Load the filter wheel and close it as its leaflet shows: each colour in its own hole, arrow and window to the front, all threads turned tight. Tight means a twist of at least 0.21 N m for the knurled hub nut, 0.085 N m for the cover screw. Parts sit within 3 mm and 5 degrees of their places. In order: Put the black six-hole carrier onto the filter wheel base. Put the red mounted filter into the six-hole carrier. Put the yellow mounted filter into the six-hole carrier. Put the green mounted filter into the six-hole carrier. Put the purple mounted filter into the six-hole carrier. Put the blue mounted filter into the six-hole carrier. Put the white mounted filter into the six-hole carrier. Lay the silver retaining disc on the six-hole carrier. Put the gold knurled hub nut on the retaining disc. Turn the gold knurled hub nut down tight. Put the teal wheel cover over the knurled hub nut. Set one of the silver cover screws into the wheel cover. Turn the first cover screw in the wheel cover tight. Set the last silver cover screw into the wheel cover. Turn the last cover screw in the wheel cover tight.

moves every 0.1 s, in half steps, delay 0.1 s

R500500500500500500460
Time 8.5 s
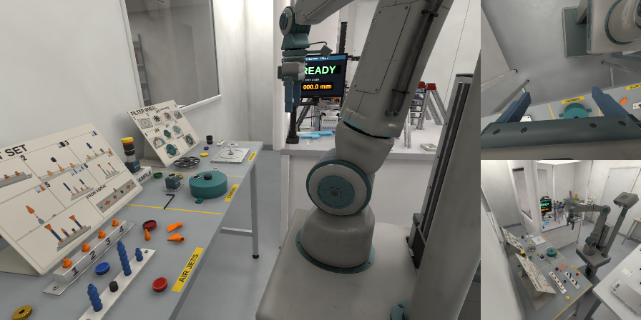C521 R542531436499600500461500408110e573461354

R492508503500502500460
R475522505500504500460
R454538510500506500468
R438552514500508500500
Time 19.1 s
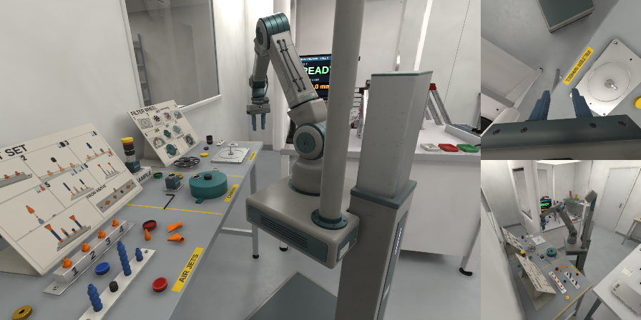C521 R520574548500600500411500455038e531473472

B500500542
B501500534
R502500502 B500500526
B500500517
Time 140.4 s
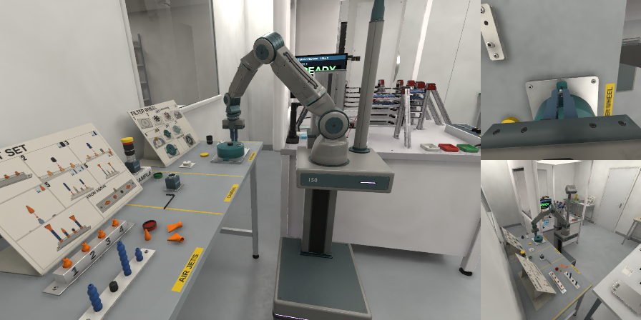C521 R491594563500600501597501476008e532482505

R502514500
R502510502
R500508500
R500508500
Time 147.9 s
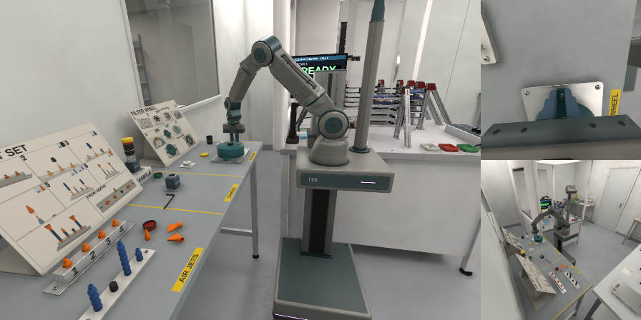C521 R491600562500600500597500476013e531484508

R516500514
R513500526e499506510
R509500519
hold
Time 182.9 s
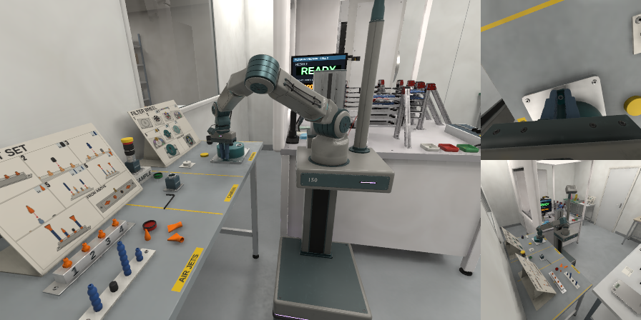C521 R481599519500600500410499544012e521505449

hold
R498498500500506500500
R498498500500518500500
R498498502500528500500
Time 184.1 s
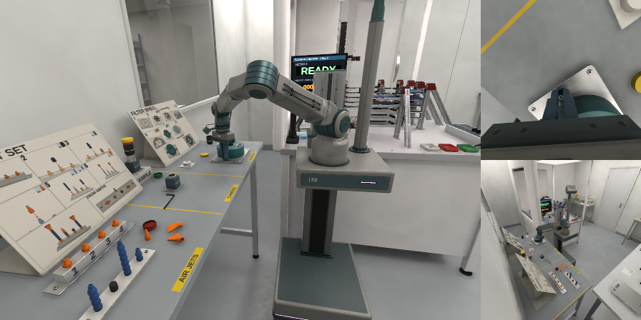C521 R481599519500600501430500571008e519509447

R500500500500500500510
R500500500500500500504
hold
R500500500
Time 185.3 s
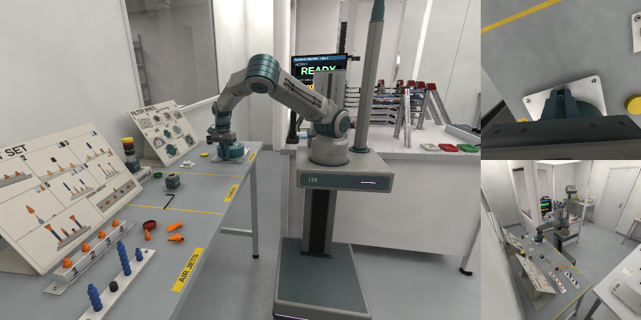C521 R481599519500600500410500545012e521505450

R500500500500500500488
hold
hold
hold
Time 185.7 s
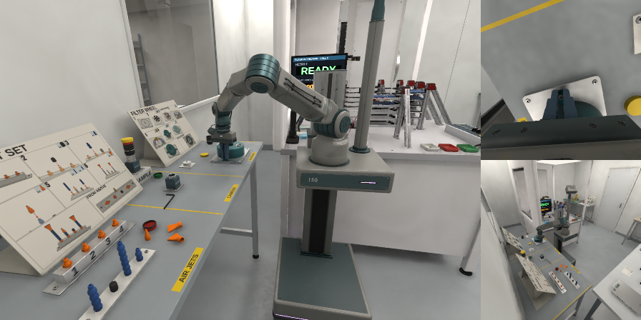C521 R481599519500600500410500544008e521505450

R498500500500502500500
R498500500500512500500
R498500502502522500500e495514489
R498500502502522500500
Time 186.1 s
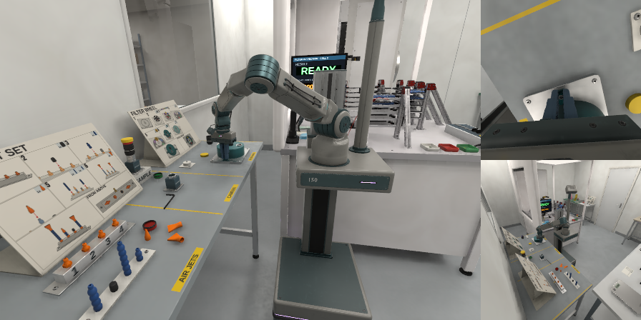C521 R481599519500600500414500551008e520506449

R498500502500520500500
R498500502500518500500
R498500502500516502500
R498500500500510502500
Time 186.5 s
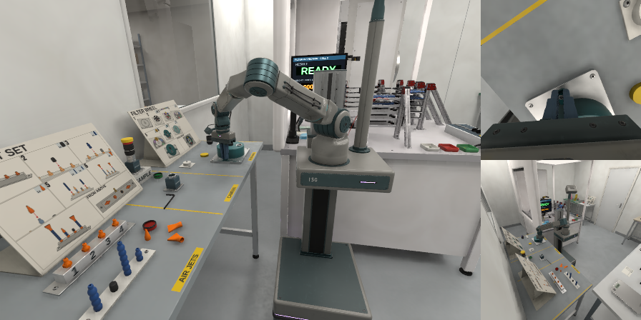C521 R481599519501600501421500561008e520507448

hold
hold
R498500500500504500500
R498500502500508500500
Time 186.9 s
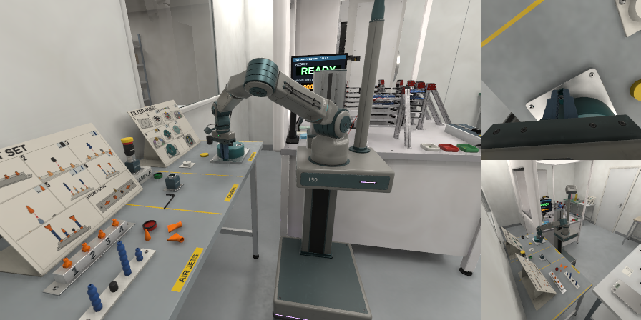C521 R481599519500600500423500563008e520507448

R498500502500510500500
R498500500500510500500
hold
R498500500
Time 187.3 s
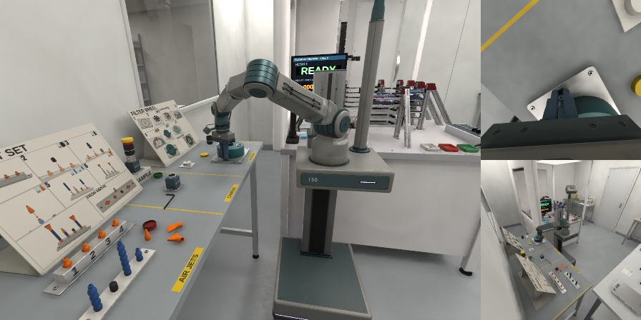C521 R481599519501600500427500568008e519508448

hold
hold
R498500500500500502510
R498500500500500502504
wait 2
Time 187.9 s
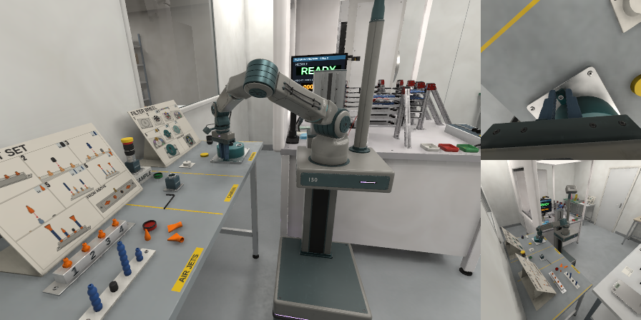C521 R480599519500600500427500568012e520508448

R502500500500484500500
R502500500500454500500e505488505
R502500498500448500500
R502500498500470498500
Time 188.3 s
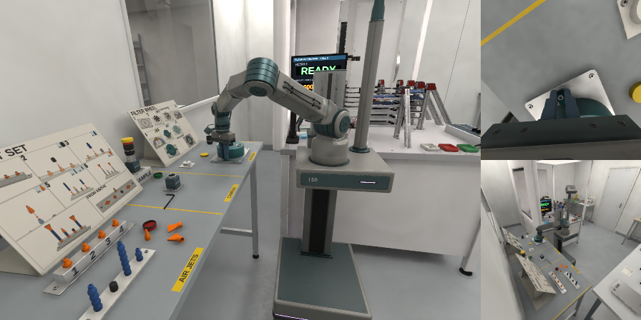C521 R481599519500600501414500552012e520506449

hold
hold
R500500500500500500488
R500500500500504500500
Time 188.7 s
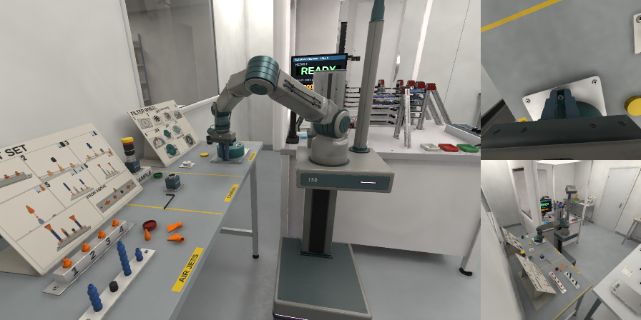C521 R481599519501600501411500545011e520506449

R498500502500520500500
R498500502500534502500
R498500502502526502500
hold
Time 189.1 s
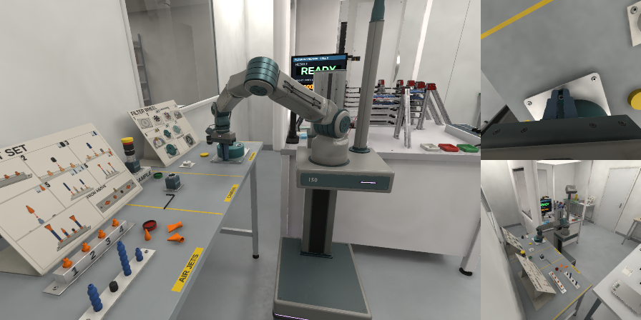C521 R481599519500600500417500556008e520507448

R498500500500502500500
hold
R498500500500500500510
R498500500500500500506
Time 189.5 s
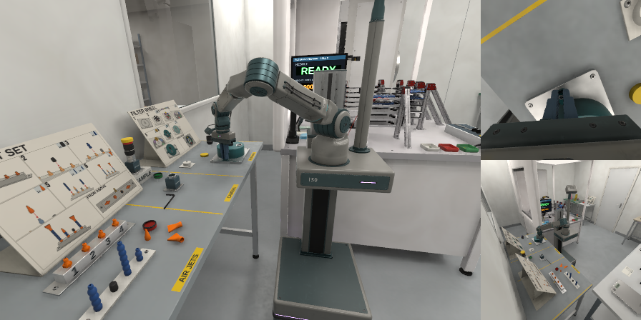C521 R481599519500600501419500559008e520507448

hold
hold
R502498500
R502482500
R500460500500500500526
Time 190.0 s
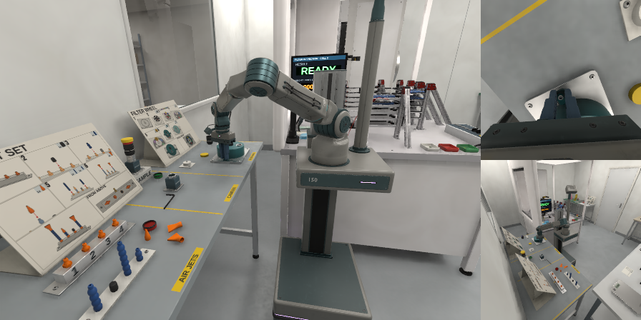C521 R481599519500600501419500559014e521506448

R500436500e519476495
R502418498e527468494
R513410496e535460493
R525412493e542458490
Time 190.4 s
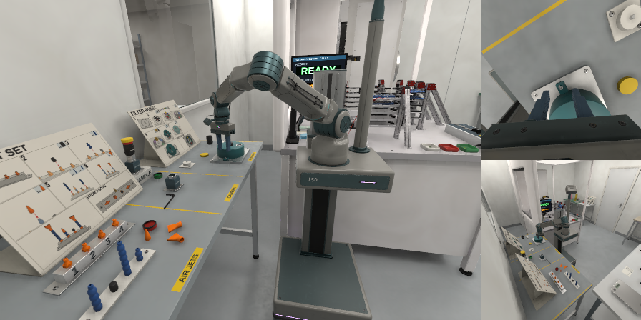C521 R481584519500600501419500559040e526499447

R544434488
R559462482
R557484484
R542496490
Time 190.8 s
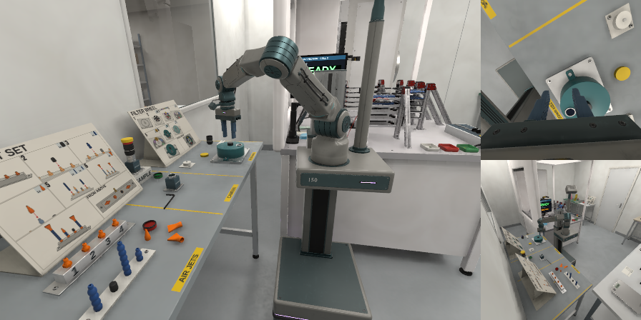C521 R491572516500600501419499559040e537492443

R521500495
hold
R500500500
hold
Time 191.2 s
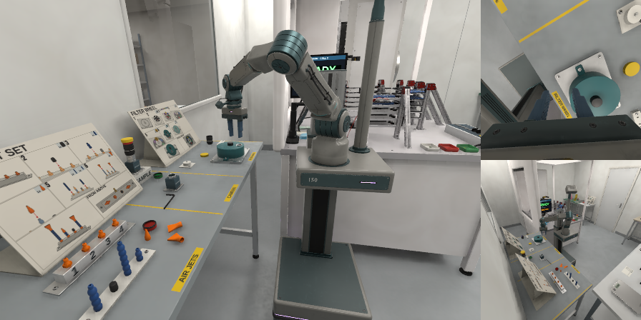C521 R495572515500600501419500559040e538491442

hold
hold
hold
hold
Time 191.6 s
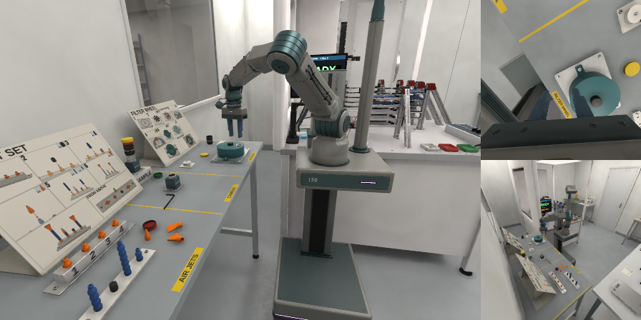C521 R495572515500600501419500559040e538491442

hold
hold
hold
hold
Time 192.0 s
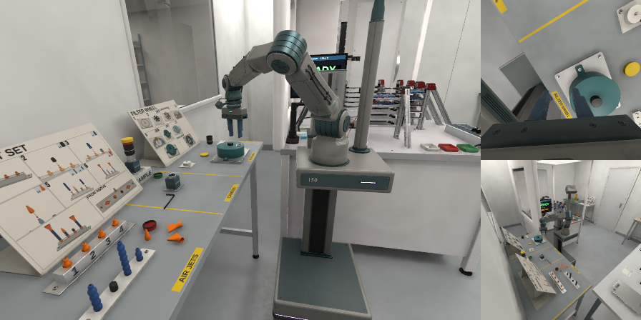C521 R495572515500600501419500559040e538491442

done
